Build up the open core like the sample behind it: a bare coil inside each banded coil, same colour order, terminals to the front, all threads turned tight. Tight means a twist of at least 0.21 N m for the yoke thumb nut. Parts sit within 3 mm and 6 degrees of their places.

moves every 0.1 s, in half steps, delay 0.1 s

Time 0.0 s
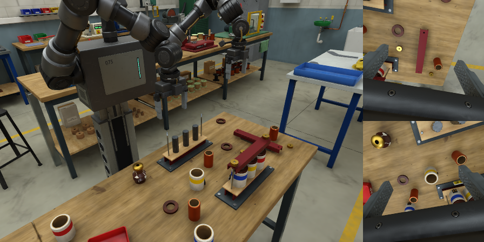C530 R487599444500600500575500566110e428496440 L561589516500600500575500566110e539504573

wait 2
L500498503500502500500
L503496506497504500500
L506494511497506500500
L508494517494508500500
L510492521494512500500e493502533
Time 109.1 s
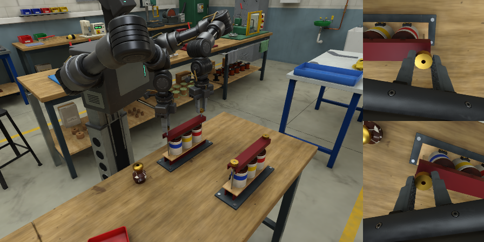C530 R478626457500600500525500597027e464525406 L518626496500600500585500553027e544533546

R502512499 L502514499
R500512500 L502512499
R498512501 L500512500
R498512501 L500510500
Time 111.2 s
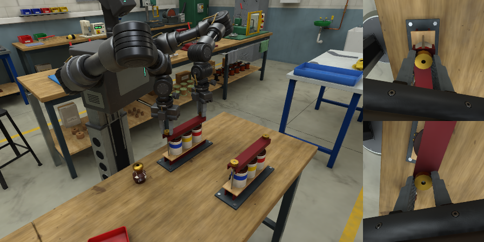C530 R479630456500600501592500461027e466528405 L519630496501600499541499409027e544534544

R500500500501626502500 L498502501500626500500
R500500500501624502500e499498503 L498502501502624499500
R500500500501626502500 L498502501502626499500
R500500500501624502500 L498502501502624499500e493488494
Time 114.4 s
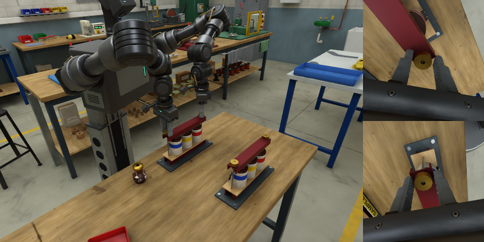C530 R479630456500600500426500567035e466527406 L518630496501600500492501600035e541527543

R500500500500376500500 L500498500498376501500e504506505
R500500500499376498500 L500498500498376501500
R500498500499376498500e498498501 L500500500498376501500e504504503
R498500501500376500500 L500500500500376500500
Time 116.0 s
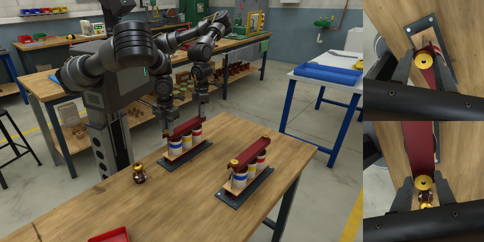C530 R479630456500600500578500437035e466528406 L519630496501600499514499401035e544533545

R500498500500376500500 L500500500500376500500
R500500500500376500500 L500500500498376501500
R498500501500376500500e501500502 L498500501498376501500
R500500500500376500500 L500500500498376501500
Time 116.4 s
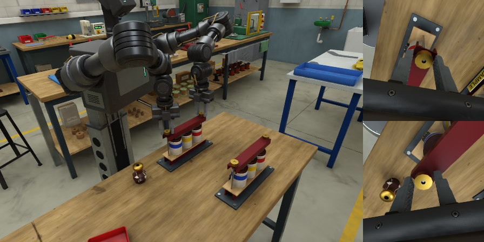C530 R479630456500600500597500524035e466528406 L518630496501600499587499451035e545535545

R500500500499376498500 L500498500500376500500e501504497
R500500500499376498500 L500498500501376502500
R499500498500402500500 L499498498501402502500e500500500
R499500498500446500500 L500500500500444500500
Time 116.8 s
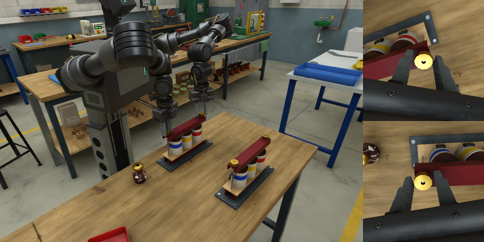C530 R479630457501600500548499588035e466528405 L518630496501600500595499531035e545536545

R500500500500482500500
hold
R500500500500500500478 L498500501500502500478
R500500500
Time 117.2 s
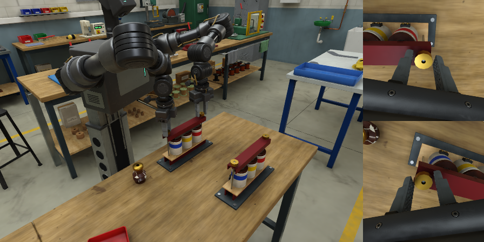C530 R479630456500600501525499597035e466529405 L518630496501600500585499553035e545536545

L500500500
hold
hold
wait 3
R500500500500546500500e500494504 L499500498500546500500
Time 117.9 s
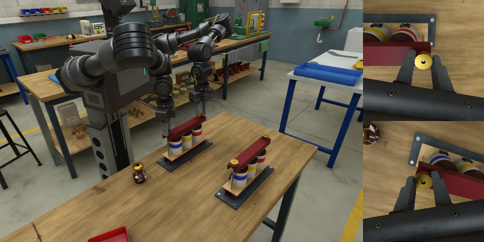C530 R479630456500600501526499597027e466529405 L518630496501600500585499553027e545536545

R500500500500592500500 L499500498500590500500
R500500500501620502500 L499500498500620500500
R500500500501624502500e501498502 L499500498500626500500e496492500
R500500500501624502500 L499500498500626500500
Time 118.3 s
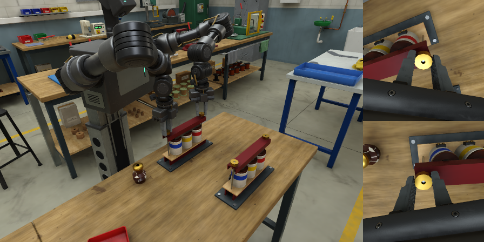C530 R479630456500600500559499581027e466528405 L518630496501600500598499519027e545536545

R500500500500626500500 L497500499500626500500
R500500500500624500500e501498502 L497500499502624499500e496492495
R500500500501626502500 L497500499502626499500
R500500500501624502500 L497500499502626499500
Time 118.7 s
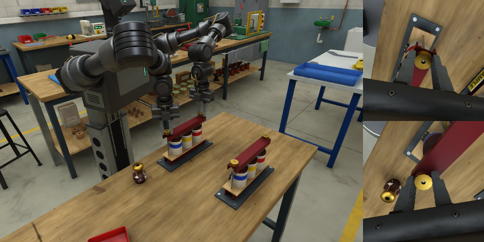C530 R479630456500600501599500512027e466528405 L519630496500600499581499441027e545534545

R500500500501624502500e501498502 L497500499500626500500e494490496
R500500500501624502500 L496500500500626500500
R500500500500624500500 L496500500500624500500
R500500500501624502500e498498501 L496500500502624499500
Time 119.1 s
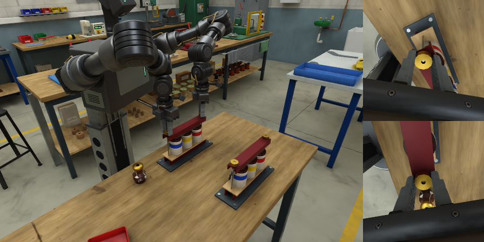C530 R479630456500600501576500435027e466528406 L519630496500600499511499401027e544532544

R500500500501624502500 L496500502502626499500
R500500500500626500500 L496500502502628499500e494488496
R500500500500624500500 L496500502502628499500
R500500500500626500500 L496500502502626499500
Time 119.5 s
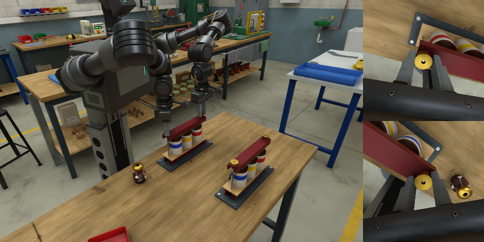C530 R479630456500600500505500400027e466527406 L519630496501600499436500423027e543532544

R500500500500624500500e500498500 L497500504502624499500e496490495
R500500500500626500500 L497500504502626499500
R500500500501624502500 L499500503502626499500
R500500500501626502500e497498499 L499500503501626497500e494490496
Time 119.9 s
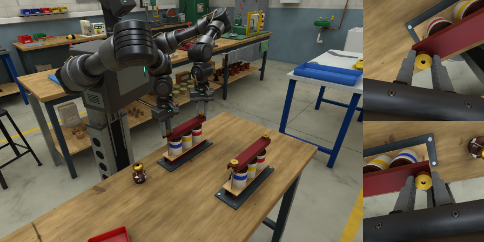C530 R479630456500600500430500429027e466527406 L519630496500600499400500495027e543530544

R500500500500624500500 L499500503501624497500
R500500500500622500500 L499500503501624497500
R500500500500624500500e500498500 L499500503502626499500e494490496
R500500500501626502500 L501500502502626499500
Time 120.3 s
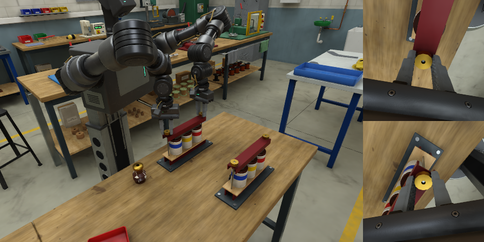C530 R479630456500600500401500513027e466527406 L518630496500600499436501577027e542529543

R500500500501624502500 L501500502501624497500
R500500500501624502500e500498500 L501500502501624497500e495490494
R500500500501616502500 L501500502501618497500
R500500500501578502500 L500500500500578500500
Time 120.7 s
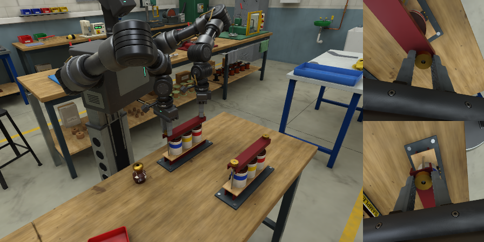C530 R479630456500600500442500582027e466527406 L518630496500600499514501599027e541527543

R500500500500536500500 L500500500500536500500
hold
hold
hold
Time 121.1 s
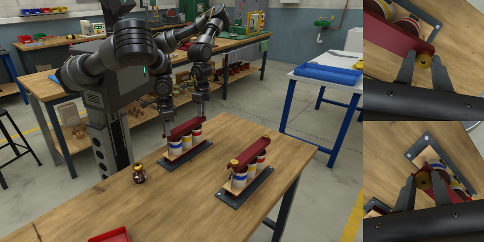C530 R479630456500600500474500597027e466527406 L518630496500600499547501588027e541526543

R500500500500500500510 L500500500500500500510
R500500500500500500508 L500500500500500500508
hold
hold
hold
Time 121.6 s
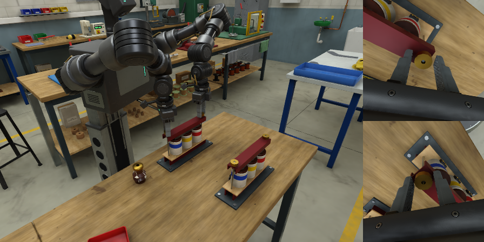C530 R479630456500600500474500597035e466527406 L518630496500600499547501588036e541526543

hold
R498500501500476500500 L500500500500476500500
R498500501500432500500 L500500500500432500500e499500498
R500500500500394500500e498496501 L500500500500394500500
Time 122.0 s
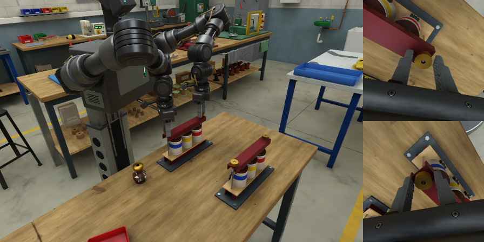C530 R479630456500600500465500594035e466527406 L518630496500600499538500592035e541527543

R500500500500378500500 L500500500500378500500
R500500500500376500500 L500500500498376501500
R500500500500376500500 L500500500498376501500
R500500500500376500500e499500498 L500500500500376500500e503506501
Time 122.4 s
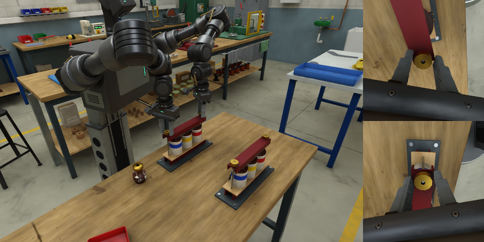C530 R479630456500600500409500541035e466527406 L518630496501600499461501592035e541528543

R500500500500376500500 L500500500500376500500
R498498501499374498500 L500500500500376500500
R500498500501376497500e500498500 L498500501498376501500e504506503
R501500502502376499500 L498500501498374501500
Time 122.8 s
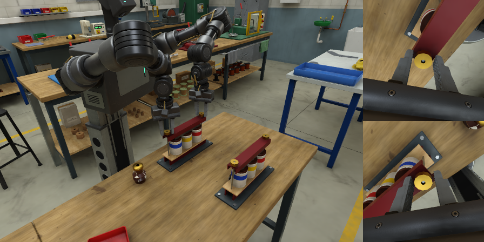C530 R479630456500600500408500461035e466528406 L518630496501600500406501535035e542529543

R500500500500376500500 L500500500498376501500
R500500500499374498500 L500500500498374501500
R500500500499376498500e499498503 L500498500500376500500e503502501
R500500500500378500500 L500500500501376502500
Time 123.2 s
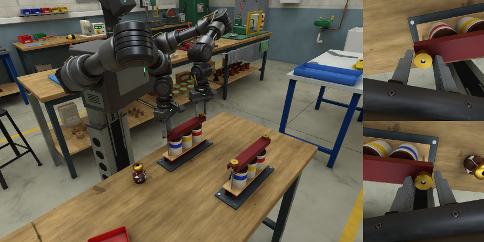C530 R479630456500600501457501410035e466528406 L518630496501600499407500464035e543531544

R498500501500376500500 L500500500500376500500
R500500500500376500500e499500498 L500500500498378501500e504506503
R500500500499376498500 L500500500500378500500
R500500500499376498500 L500500500500376500500
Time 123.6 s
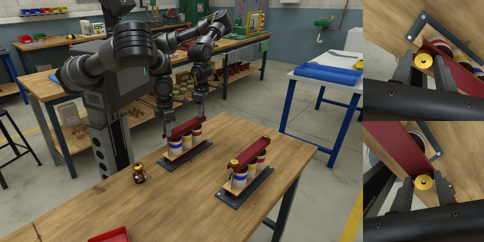C530 R479630456500600501546501411035e466528406 L518630496501600499473499404035e544532544

R498500501500378500500e499500498 L498500501500376500500
R500500500500376500500 L498500501498376501500
R500500500500376500500 L500500500498376501500e504506505
R500500500500374500500 L500500500498376501500
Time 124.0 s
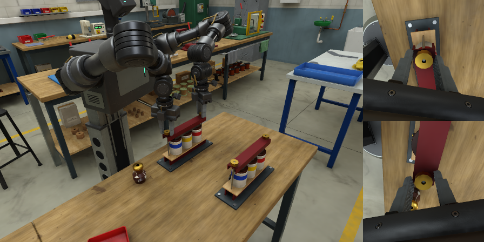C530 R479630456500600500596500473035e466528406 L518630496501600499552499414035e544534544

R500500500500376500500e499498498 L500500500500376500500
R500500500502376499500 L498500501501376502500
R500498500500376500500 L500498500499376503500e501502502
R498498501499376498500 L500498500498376501500
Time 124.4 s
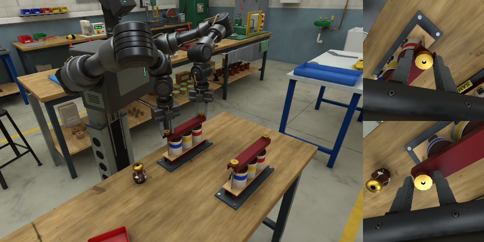C530 R479631456500600501590500543035e466528406 L518631496501600500595499470035e545536544

R500500500499376498500e501498502 L500500500500374500500
R500502500500402500500 L500500500500400500500
R500500500500444500500 L500500500500444500500
hold
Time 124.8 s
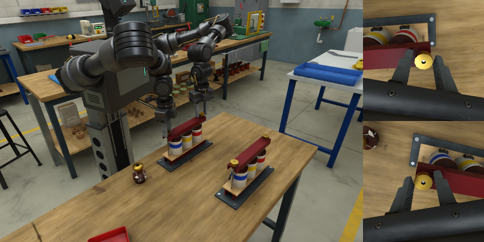C530 R479630456500600500529500596035e466528406 L518630496501600500586500550035e545536545

hold
R500500500500500500478 L500500500500500500478
hold
hold
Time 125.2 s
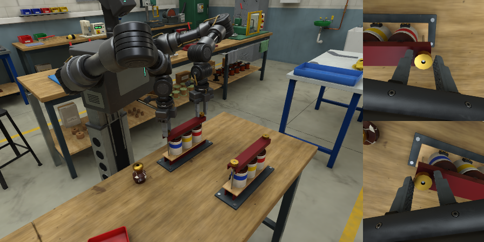C530 R479630457500600501525499597035e466528406 L518630496501600500585500553035e546537545

hold
hold
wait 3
R500500500500546500500 L500500500500546500500
R500500500500592500500 L500500500500592500500e498494501
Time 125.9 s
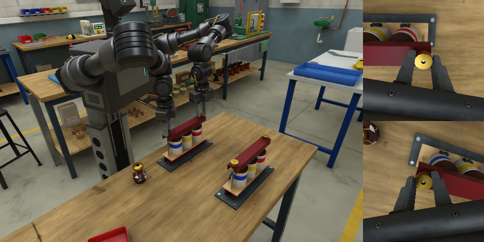C530 R479630456500600500525499597027e466528406 L518630496501600500585500553027e546537545

R500500500500622500500 L500500500500622500500
R500500500500622500500e499496503 L498500501500622500500
R500500500501624502500 L497500499502624499500
R500500500501624502500 L497500499502626499500e495488494
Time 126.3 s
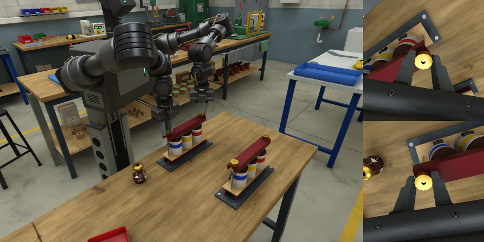C530 R479630456500600500580499559027e466529406 L519630496500600499599500488027e545536545

R500500500501624502500 L497500499502624499500
R500500500500624500500e501496502 L497500499500624500500
R500500500500624500500 L497500499500624500500
R500500500500624500500 L497500499500624500500e494490496
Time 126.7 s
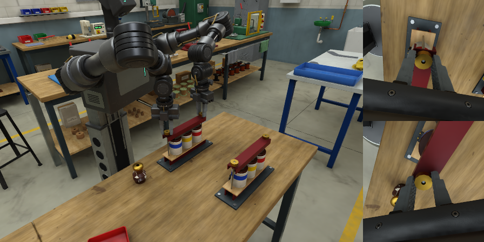C530 R479630456500600500598500481027e466528406 L519631496500600500559500419027e545534544

R500500500501624502500 L498500501500624500500
R500500500501624502500e499496503 L498500501499624498500
R500500500501624502500 L498500501501626497500
R498500501500624500500 L498500501501626497500
